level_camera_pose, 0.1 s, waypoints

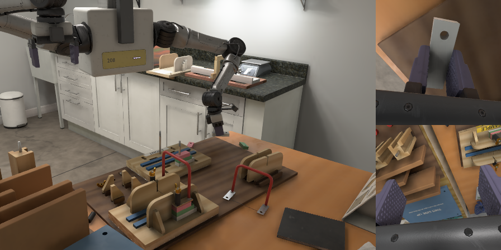R -362 180 940, 0 100 0, 80 0 60, 94. L 171 623 1535, 26 97 0, 4 -1 -100, 24. Base. Camera 698, 1 36 93, 100 -3 0
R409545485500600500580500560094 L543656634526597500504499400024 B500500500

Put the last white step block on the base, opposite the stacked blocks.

L526646623514597521587498450001
